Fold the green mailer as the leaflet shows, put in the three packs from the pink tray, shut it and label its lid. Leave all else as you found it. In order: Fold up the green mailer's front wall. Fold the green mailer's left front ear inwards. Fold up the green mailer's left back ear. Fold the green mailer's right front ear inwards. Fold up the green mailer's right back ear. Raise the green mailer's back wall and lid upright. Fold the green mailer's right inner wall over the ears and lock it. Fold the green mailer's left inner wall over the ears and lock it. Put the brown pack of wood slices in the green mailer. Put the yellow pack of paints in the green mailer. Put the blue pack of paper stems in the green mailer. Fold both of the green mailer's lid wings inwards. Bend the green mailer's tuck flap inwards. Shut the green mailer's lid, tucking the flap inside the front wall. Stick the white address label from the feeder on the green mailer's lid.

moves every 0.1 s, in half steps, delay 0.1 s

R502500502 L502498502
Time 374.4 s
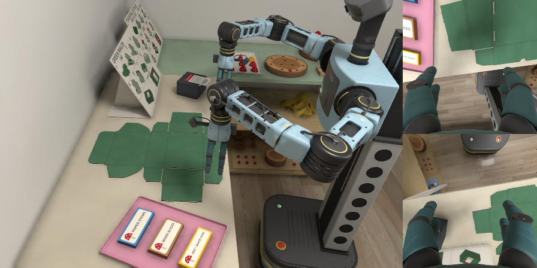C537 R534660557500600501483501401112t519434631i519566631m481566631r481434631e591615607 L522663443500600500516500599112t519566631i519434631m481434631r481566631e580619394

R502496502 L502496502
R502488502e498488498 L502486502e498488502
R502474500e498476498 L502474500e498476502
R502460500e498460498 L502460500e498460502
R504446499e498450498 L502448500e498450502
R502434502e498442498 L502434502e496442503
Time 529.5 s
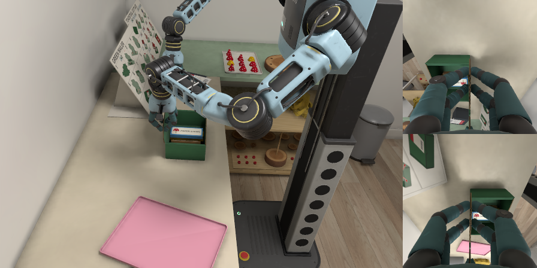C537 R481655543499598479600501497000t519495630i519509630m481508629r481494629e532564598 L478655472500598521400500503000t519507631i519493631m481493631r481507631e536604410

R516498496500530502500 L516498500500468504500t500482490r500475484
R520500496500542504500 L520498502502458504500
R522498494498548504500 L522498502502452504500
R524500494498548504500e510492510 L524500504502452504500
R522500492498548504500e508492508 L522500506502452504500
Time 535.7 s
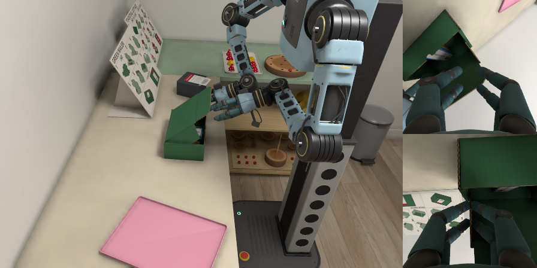C537 R507672532412547503495496400000t519495629i519508629m481508629r481495629e543600590 L524652488410543499472439426026t519521631i519479631m481479631r481521631e582625413

L502480524456522504500
L502482522456522504500
L502484522456522504500
L500484522456520504500
Rm500477486 L500484522456520504500
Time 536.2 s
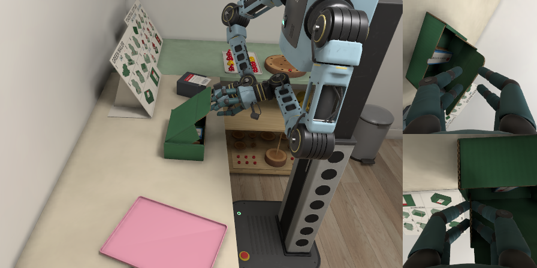C537 R507672532412547503495496400000t519495629i519508629m481508629r481495629e543600590 L524648493408540500464419454026t519521631i519479631m481479631r481521631e579626417

L500482524458520504500e476502520
L502482524458522504500
L502482524458522504500
L502482522456520504500
L502486518464516502500
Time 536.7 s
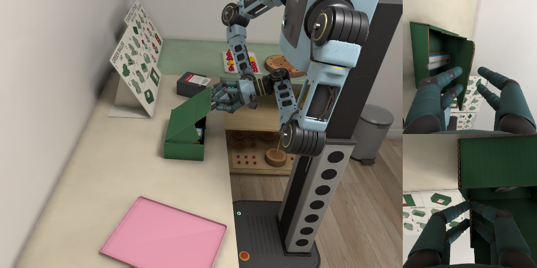C537 R507672532412547503495496400000t519495629i519508629m481508629r481495629e543600590 L524645498408538502462408486026t519521631i519479631m481479631r481521631e575626421

L502490510476510502500
hold
hold
L502500500
R502500500500502500500
hold
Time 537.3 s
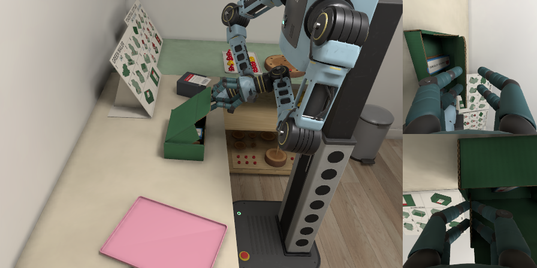C537 R507672532412547503495496400000t519495629i519508629m481508629r481495629e543600590 L524643500407537502463407501026t519521631i519479631m481479631r481521631e573626423

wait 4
L504498500
hold
hold
L480516498502504502500t500495500i500505500m500506500r500495500
L458532496502506504500
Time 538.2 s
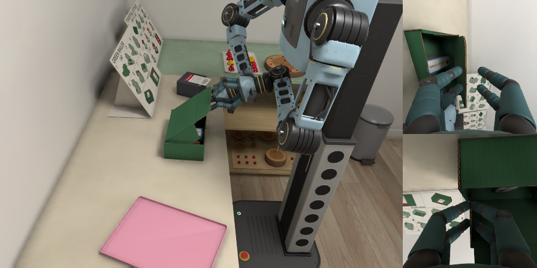C537 R507672532412547503494496400000t519495629i519508629m481508629r481495629e543601590 L524643500407537502463407501026t519521631i519479631m481479631r481521631e573626423

L448540496500506504500t500495500i500505500r500495500
R500500500 L454536498500504504500i500503499m500504499r500497499
L462532500t500492497i500512496m500512495r500489496
L468528500500500502500t500498499i500504499m500504499r500496499
L478520500t500495498i500509497m500509497r500491497
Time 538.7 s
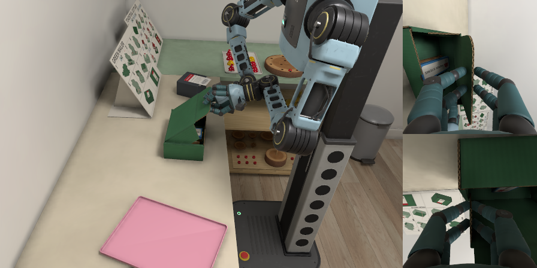C537 R507672532412547503494496400000t519495629i519508629m481508629r481495629e543601590 L515651500406535505465406502007t519512630i519489629m481490629r481512629e569625421

Lt500503502i500495502m500494503r500504502
Li500495502m500492503
Lt500498501i500500502m500494502
L502498500t500496500m500499500
Lt500495500m500501500
